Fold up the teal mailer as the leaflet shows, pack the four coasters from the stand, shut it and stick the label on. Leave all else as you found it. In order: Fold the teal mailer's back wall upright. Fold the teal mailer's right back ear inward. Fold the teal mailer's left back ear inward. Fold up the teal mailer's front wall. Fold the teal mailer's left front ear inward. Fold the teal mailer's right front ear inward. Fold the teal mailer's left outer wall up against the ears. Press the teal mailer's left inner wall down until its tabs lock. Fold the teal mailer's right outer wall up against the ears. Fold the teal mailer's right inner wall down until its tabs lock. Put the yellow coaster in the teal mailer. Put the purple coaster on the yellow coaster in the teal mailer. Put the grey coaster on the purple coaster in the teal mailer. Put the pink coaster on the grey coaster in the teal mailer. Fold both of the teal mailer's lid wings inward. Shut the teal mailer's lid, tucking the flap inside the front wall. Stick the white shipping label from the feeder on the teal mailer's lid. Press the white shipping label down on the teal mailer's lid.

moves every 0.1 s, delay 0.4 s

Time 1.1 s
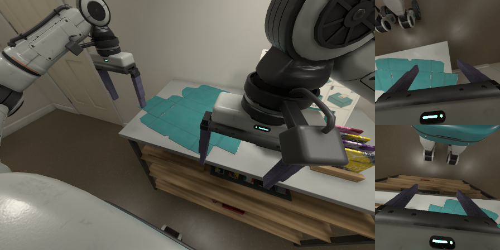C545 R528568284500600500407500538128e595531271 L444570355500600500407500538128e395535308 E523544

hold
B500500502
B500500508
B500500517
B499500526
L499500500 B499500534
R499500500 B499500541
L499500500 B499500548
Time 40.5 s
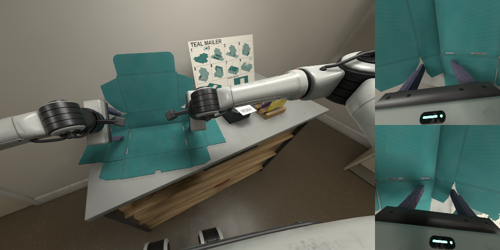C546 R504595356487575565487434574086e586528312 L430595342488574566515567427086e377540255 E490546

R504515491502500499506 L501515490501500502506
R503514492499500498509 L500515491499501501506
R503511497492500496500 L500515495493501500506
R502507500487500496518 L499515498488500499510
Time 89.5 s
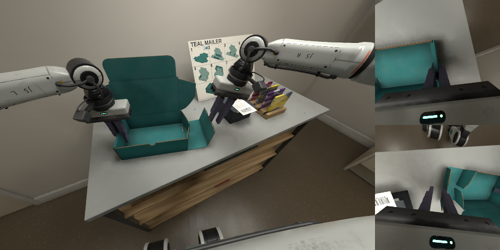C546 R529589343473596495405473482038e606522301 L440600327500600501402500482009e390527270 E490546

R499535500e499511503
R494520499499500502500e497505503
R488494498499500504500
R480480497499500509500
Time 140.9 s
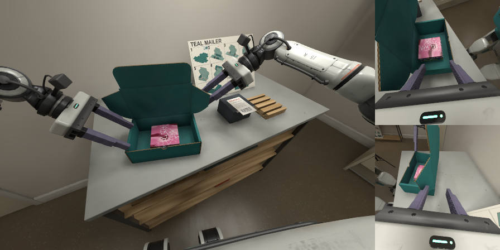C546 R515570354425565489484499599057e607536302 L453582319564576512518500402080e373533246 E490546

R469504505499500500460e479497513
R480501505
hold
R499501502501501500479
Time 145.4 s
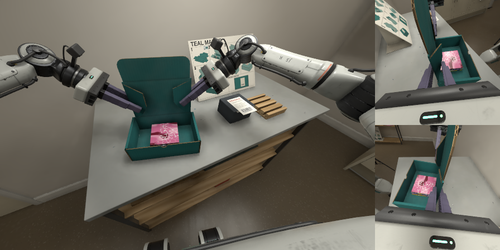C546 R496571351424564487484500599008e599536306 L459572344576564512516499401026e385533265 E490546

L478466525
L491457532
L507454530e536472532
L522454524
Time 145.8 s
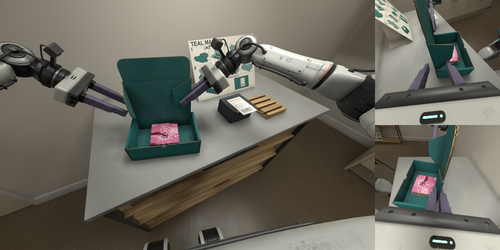C546 R496571351424564487484500599008e599536306 L446570342576564512516499401055e381533260 E490546

L536457517
L544461511
L547465509501500500500
L551472509
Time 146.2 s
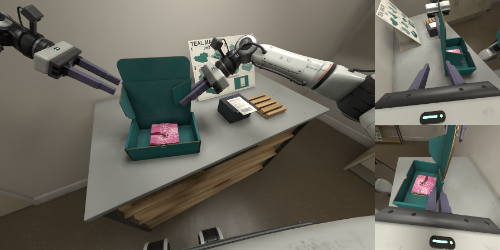C546 R496571351424564487484500599008e599536306 L441552353576564512516499401055e392524272 E490546

L556485508
L547495506
L524499503
hold
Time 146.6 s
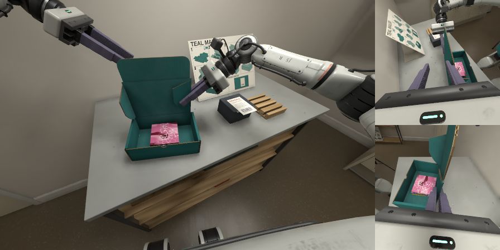C546 R496571351424564487484500599008e599536306 L459535359576564512516499401055e406515280 E490546

hold
hold
L503502487
L506506473501501500500
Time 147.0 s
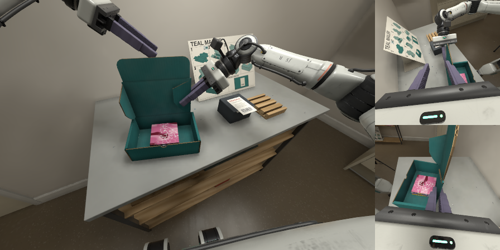C546 R496571351424564487483500599008e599536306 L477531361576565512516500401055e415512283 E490546

L505513469
L504522472e469507482
L503532478
L502537484499501501486
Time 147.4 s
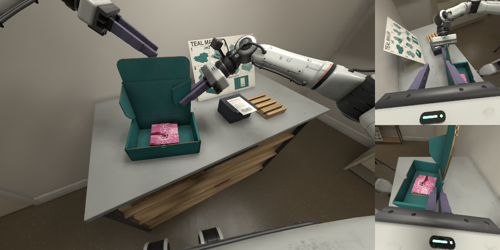C546 R496571351424564487483500599008e599536306 L478531359576564512516500401055e411513282 E490546

L500536490
L500529494
L500519496
hold
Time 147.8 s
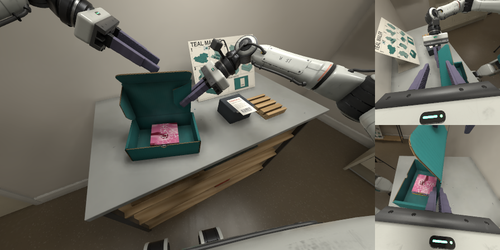C546 R496572351425565487482499598008e599537307 L480538348577563513516501401055e397516274 E490546

hold
hold
hold
R500501501500501500518
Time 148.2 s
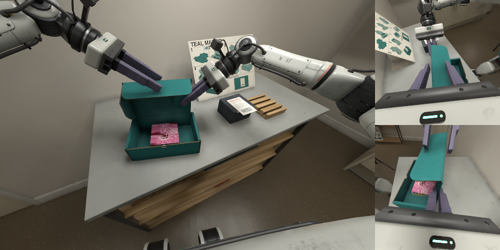C546 R496572351424564487483500599008e599537307 L480548344577563512515501401042e393521272 E490546

hold
hold
hold
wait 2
R508500500500501500529
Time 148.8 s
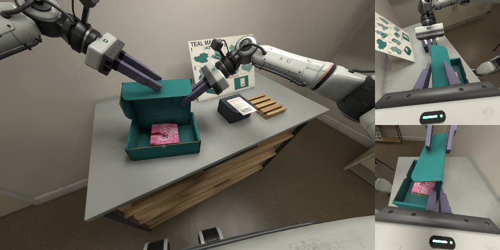C546 R496572351424564488483499599008e599537306 L480548344576563512515501401041e393521272 E490546

R523500500501502500500
R534501502501502500477
R537504506
R530511516499500500460
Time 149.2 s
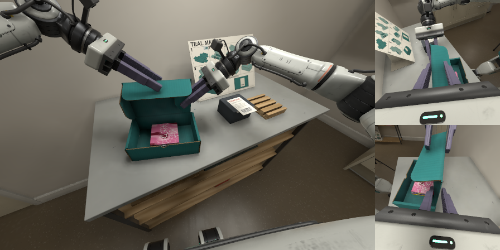C546 R496572351424564488484500599036e599537306 L480548344576563512515501401041e393521272 E490546

R519521532499500500460
R508522531499499500462
R502512516
L499503501500500501500
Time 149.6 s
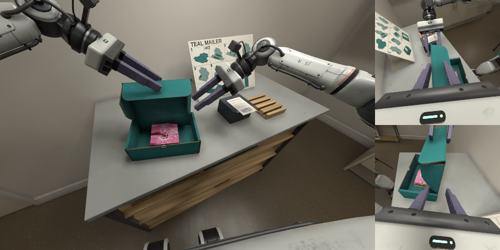C546 R510573353424564490486499599049e607538301 L480549344576563512515501401041e393521272 E490546

hold
hold
hold
R491510500497499499500 L500505496502500501500
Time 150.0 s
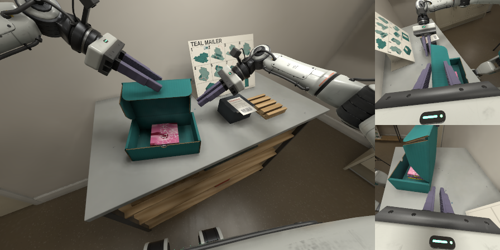C546 R514580363424564489485500599009e602541305 L480549344576563512515500401041e393521272 E490546

R474527498493497498500 L501508486505500502500
R459534494492496498500e463511516 L501512480507500502500
R451526490494497499500e465508513 L502515478508500502500
R453513487497499500500 L502517478509500502500
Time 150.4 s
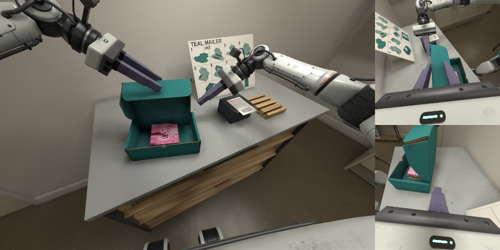C546 R514580363424564489486500599000e602541305 L480549344576564512515501401041e393521272 E490546

R461505483 L502519479509501502500
R475501486 L502522481508501502500
R489500493 L502525483508500502500
L501527486508500502500
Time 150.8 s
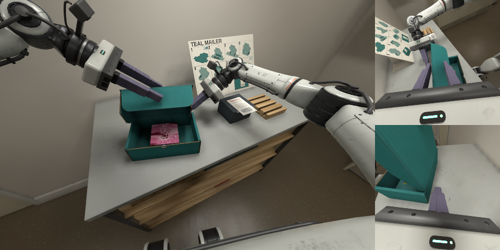C546 R496591359426564478481511597000e588545311 L482552335575563520515513402041e386522265 E490546

L500530489509500502500
L500532492509500503503e493504489
L500531493509500503500
R499501499 L500528496509499502506
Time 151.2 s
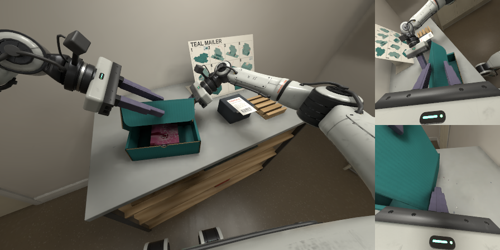C546 R487592354426564478481511598000e585546312 L483560327574561528514527405042e380525257 E490546

L500527498508499502500
L500518499506500501500
L500509501503500501500
hold
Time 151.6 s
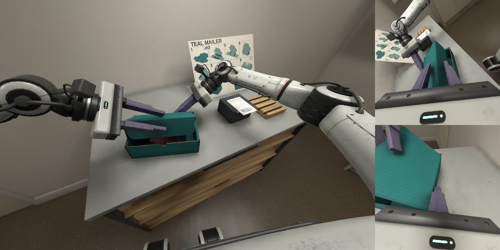C546 R487592355426564479481511598000e585545312 L483571322572558537513541410048e376527251 E490546

hold
hold
L499503500495500500535
L499504497490501499500
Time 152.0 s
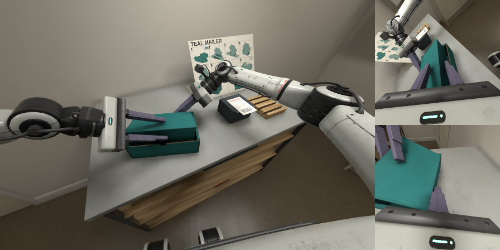C546 R487592355426564479481510598000e585545312 L484576321572556541513547413049e375529249 E490546

L499505495488502499500
L499504494488502499500
hold
L500502498498501500500
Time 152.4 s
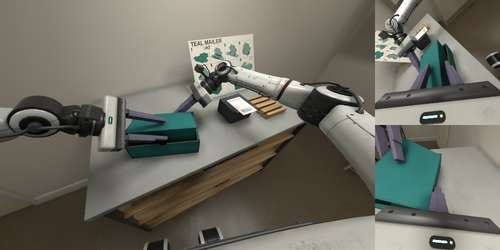C546 R487592355426564479481511598000e585545312 L484576320572558538513543411049e375529249 E490546

L501510493
L501518489
L501524488
L501522492501500500500
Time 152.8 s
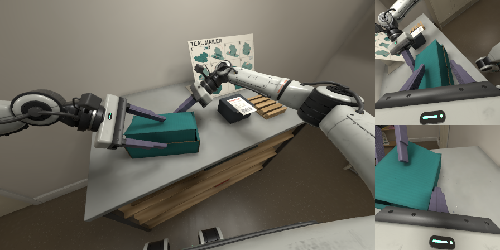C546 R487592355426564479481511598000e585545311 L483577318574561529511532406084e376530251 E490546

L500514496
hold
hold
hold
